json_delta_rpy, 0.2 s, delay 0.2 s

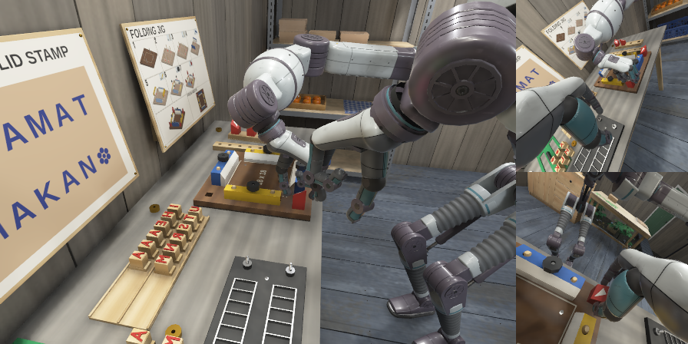R 687 95 66, -1 0 -100, -93 36 1, 25, tips 22 27 153, 22 90 155, 9 55 90. L 710 339 212, 0 0 -100, -49 87 0, 26, tips 22 -26 153, 22 -90 155, 9 -54 93. Camera 893 695 479, -14 -86 -50, -99 15 1

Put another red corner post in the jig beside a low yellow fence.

{"right": {"position": {"x": 3.8, "y": -38.0, "z": 14.2}, "rotation": {"roll": -0.8, "pitch": 0.5, "yaw": -5.2}, "middle": {"middle_x": 0.0, "middle_y": 0.0, "middle_z": 1.0}}}
